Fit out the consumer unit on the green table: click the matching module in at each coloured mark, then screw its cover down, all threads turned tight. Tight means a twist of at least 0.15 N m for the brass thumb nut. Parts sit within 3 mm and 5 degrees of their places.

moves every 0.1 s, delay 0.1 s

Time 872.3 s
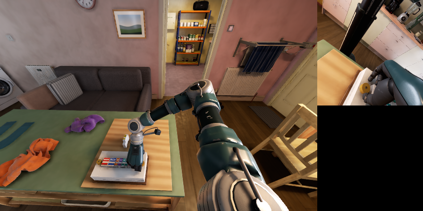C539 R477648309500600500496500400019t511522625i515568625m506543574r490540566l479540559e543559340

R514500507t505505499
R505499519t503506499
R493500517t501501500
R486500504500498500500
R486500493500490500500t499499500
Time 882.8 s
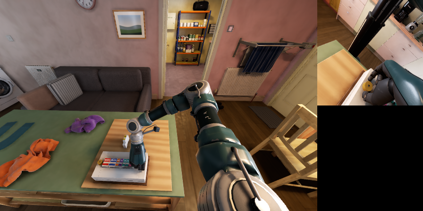C539 R478649311500600499519499402017t515525625i515569626m506544574r490540566l478539560e540561340

R499500499
hold
hold
R501499499501500499500t500506500i500494500
hold
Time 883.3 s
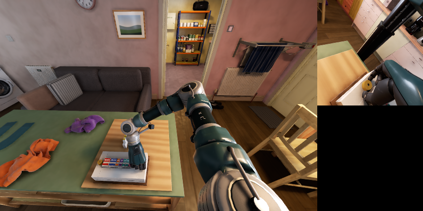C539 R478649311500600499536499407017t515525625i515569626m506544574r490540566l478539560e535561341

R501499498500500499500t500506500i500494500
Rt500506499i500499499
Rt501508498i501491498r500500499l501500499
Rt502521492i503479492m500500497r500500497l501501498
Rt504532486i506467485l501500497
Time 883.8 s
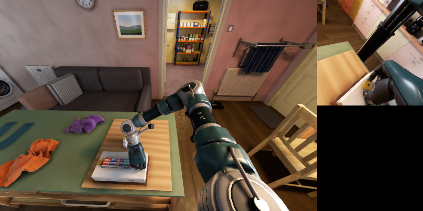C539 R478649311501600499536499407009t515531625i515564626m506544574r490540566l479539559e535561341

Rt505534484i507466483m500500497r500500497l501500497
Rt504534484m500500497r500500497l501500497
Rm500500497r500500497
Rm500500497r500500497l500500498
Rm500500497r500500497l500500498
R500499498501502500500
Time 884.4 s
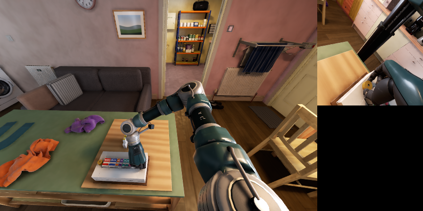C539 R478649311501600499536499407007t515532624i515563625m506544569r491540561l479539555e535561341

R501499499501510500500m500500497r500501498l500501498e508497500
R501499499500518500500
R501499499500516500500m500500497r499501498
hold
Rt509534485m500501498r499501499l500501499
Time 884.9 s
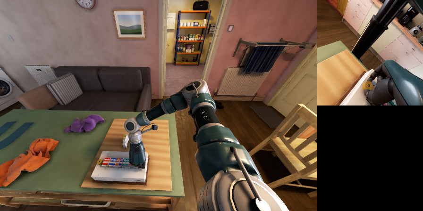C539 R478648311501600499518499402007t511532624i515563625m506544564r490541558l479540552e539560340

hold
hold
Rt510534484i506467484r500502499l500501499
R500499498500505500500
R500499498500515500500
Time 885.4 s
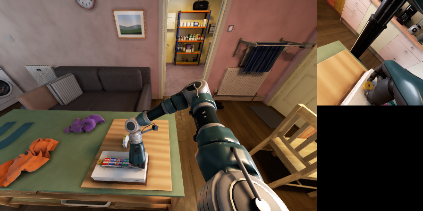C539 R478648311501600499517499401007t511532624i516563625m506545563r490542556l478542551e539560340

R501499499500517500500
hold
R500499498501503500500t514534484
hold
R500499499
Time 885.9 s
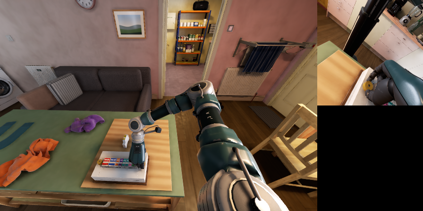C539 R478648311501600499500499400007t509532624i517562625m506545563r490543556l478542551e544560340

R501499499500505500500e504496500
R501499499500512501500t515534484
R501499498500514501500
hold
Rt517535484i505468485
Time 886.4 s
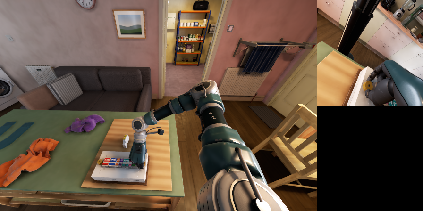C539 R479648311500600499487499401007t509532624i517562625m506545563r490543556l478542551e547559339

hold
hold
Rt517535483i506469485
R500500499501502500500
R501500499501509500500
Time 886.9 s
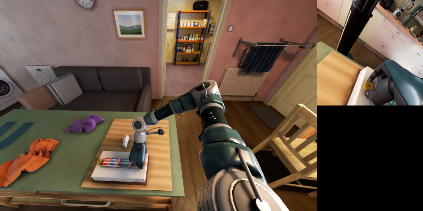C539 R479648311500600499487499401008t511532624i516562625m506545562r490543556l478542551e548560339

R501499498501514500500
R502499498500512500500
Rt518535483i505469485
hold
hold
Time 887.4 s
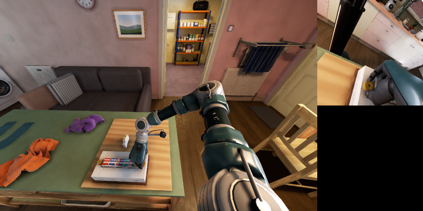C539 R479648311500600499473499404008t511531624i516562625m506545562r490543556l478542551e552560338

R501500498500509500500
R501500498500515500500
R502499498500513500500
Rt519536482i506470486
hold
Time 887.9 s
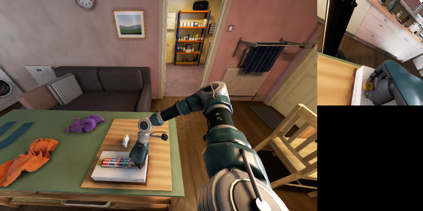C539 R479648311500600499461499408008t511531624i516562625m506545562r490543556l478542551e555560337

hold
R500500499501504499500
R500500499501507499500e504497499
R500499499500506500500
hold
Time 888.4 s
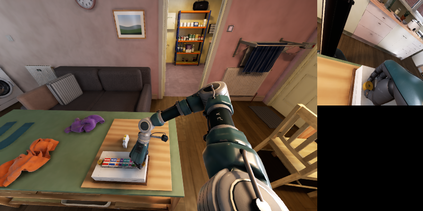C539 R479649311501600499456500410008t511531624i516563625m506545562r490543556l478542551e555560337

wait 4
Rt511519494i502484495
Rt500499500i500499500
Ri500501500
R500500499t501499500i500501500
Rt502499500i500502500
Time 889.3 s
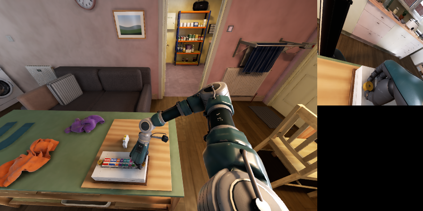C539 R478649311501600499455499411011t510529624i516565626m506545562r490543556l478542551e556560337

Rt501498500i500502500
Rt503494500i500505499m500499504r500499504l500499503
Rt503495500i500505499m500498507
Rt502498500i499503500m500498507r500498507l501498506
Rt501500500i499499500m500500507l500499503
Rt501501500i500498500m500500505r500501503l500500503
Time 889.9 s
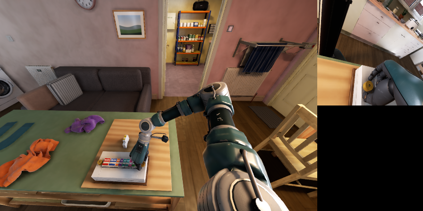C539 R478649311501600499455499411018t514524624i515571625m506543569r490541560l478540554e556560337

Rm500500502r500500502l500500502
Ri500499500m500500502r500500502
hold
Rl501500501
Rr500499501
hold
R500499498501494500500l500499501
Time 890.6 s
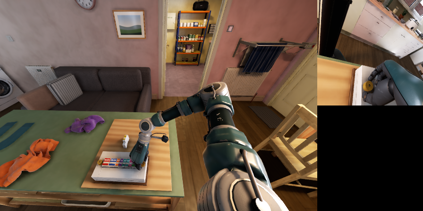C539 R478649311501600499455499411017t515525624i515569625m507543574r490540566l479540559e556560337

R499499498500483500500
R499500499500474500500e475500507
R499500499500471499500
R499499499500470499500
R499499499500470500500
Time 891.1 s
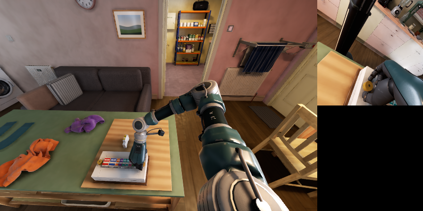C539 R478648311501600499489499401017t515525624i515569625m507543574r490540566l478539559e548560339

R499500499500470500500
R499500499500471500500e472499503
R499499499500477499500
hold
R500500498500497500500
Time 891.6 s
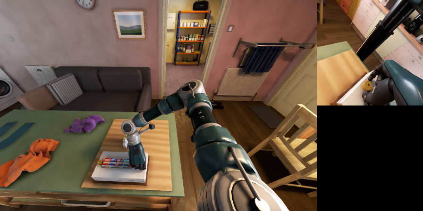C539 R478649311501600499535499406017t515525624i515569625m507543574r490540566l478539559e535560341

hold
hold
Rt500504500i500496500
R500500499
Rt500504500i500495500
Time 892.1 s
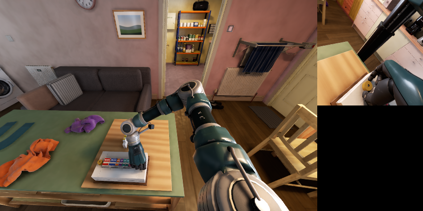C539 R478649311501600499536499407014t515526624i515567625m507543574r490540566l478539559e534560341

Rt500504500i500495500
Rt500501500i500499500
Rt502513496i502487496m500500498r500500499l501500499
Rt503526491i504475490m500500497r500500497l501500497
Rt504533485i506468484m500500497
Rm500500497r500500497l501500497
Rt506533486i506468485m500500497r500500497l501501497
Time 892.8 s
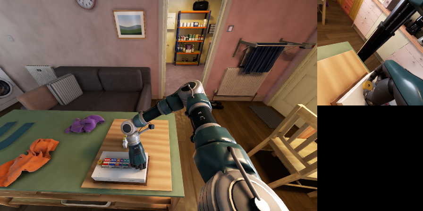C539 R478649311501600499536499407008t513530624i515563625m507543572r490540564l479539557e534560341

R500499498m500500497
Rm500500497r500500497l500500498
R500499498501501500500m500500497r500501497l500500498
R500499499500510500500
R500499499500519500500t506533485m500500497r500501498l500501498
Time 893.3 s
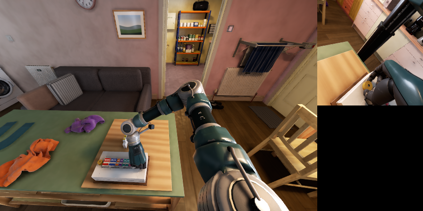C539 R478649311501600499535499406008t514530624i516563625m507544567r490540559l479540553e534560341

R500499499500516501500
hold
Rt511533486m500501498r499501499l500501499
hold
R499499498500502500500
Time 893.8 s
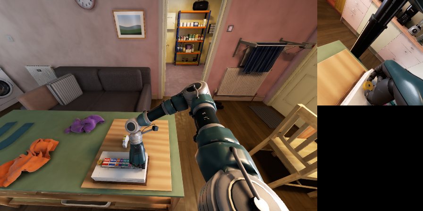C539 R478649311500600499518499402008t511531624i517563625m507544564r490541557l479541551e539561340

R499500498500510500500t510534485m500501500r500501499
R500500499501518500500e516498498
R501499499501515500500
hold
hold
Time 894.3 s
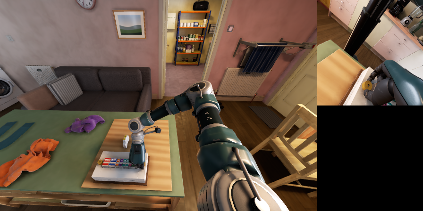C539 R478649311500600500501500400009t513530624i517562625m507545563r490542556l478541551e543560340

R501500499500508500500
R502500499500514500500
R502499499500512500500t511534485i505470486r500501500
hold
hold
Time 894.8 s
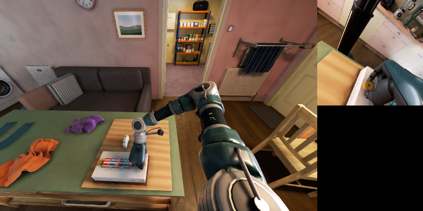C539 R478649311500600499487499401008t511531624i516562625m507545563r490542556l478541551e548561339

hold
hold
Rt513533484
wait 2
Rt507518495i503484495
Rt499500500i500499500
Rt499499500i500501500
Rt499499500i499501500
Rt500498500i500501500
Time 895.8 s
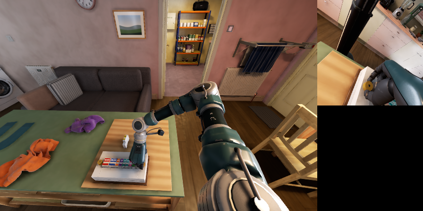C539 R478649311500600499487499401011t512529624i515564625m507545563r490543556l478541551e548561339

Rt500498500i500502500
Rt500497499i500503499
R500500498
Rt502497500i500501500m500499504r500498503l500500502
Rt503498501m500498507r500497504l500499503
Ri500500501m500498507r500498506l501498506
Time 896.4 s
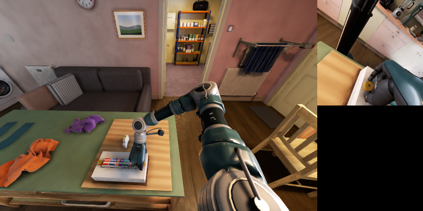C539 R478649311500600499486499401016t512526623i515568625m507545564r490542557l478541551e548561339

Rm500500503r500500504
Rm499500502r500500503l500500503
Rm499500502r500500502l500500502
Rt501501500r500500502l500500502
Rm500500502r500500502
Rm500500502r500500502
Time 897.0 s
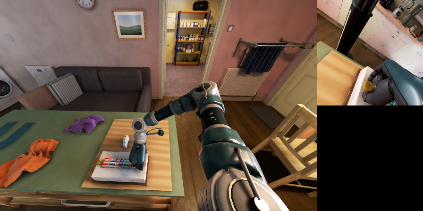C539 R478649311500600499486499401016t515525624i515568626m506543572r490540565l478539559e548561339

R500494499t500495500i499506500m500500502l500500501
R499484499t500489500i500511500m500501502
R499472498t500485500i500515499
R500465498e510484497
R502460496i500505500e514482496
R506457491e518482494
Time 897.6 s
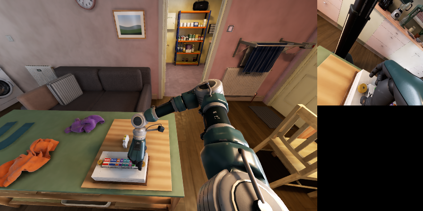C539 R478639311500600499486499401037t515511624i515583625m506544574r490540566l478539560e551556338

R512457484e524484492
R518463478e528489490
R521470475e530493489
R522478473499500500500e527497489
R517486478
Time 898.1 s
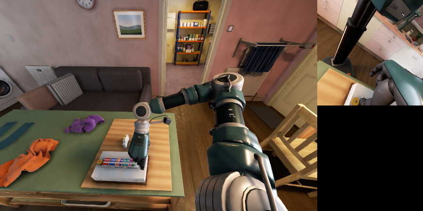C539 R485620303500600500487500401040t515509624i515584626m506544574r490540566l478539560e562549334

R509494488
hold
hold
hold
hold
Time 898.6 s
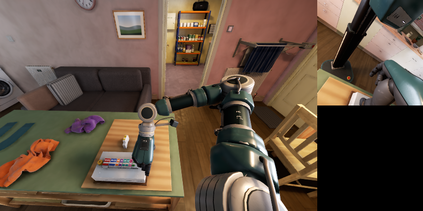C539 R490617298500600499487499401040t515509624i515584626m506544574r490540566l478539560e567550332

hold
hold
hold
hold
hold
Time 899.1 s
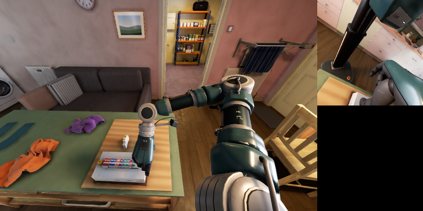C539 R490617298500600499487499401040t515509624i515584626m506544574r490540566l478539560e567550332

hold
hold
hold
hold
hold
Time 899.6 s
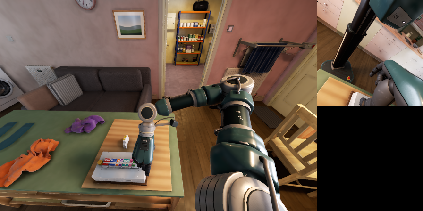C539 R490617298500600499487499401040t515509624i515584626m506544574r490540566l478539560e567550332

done
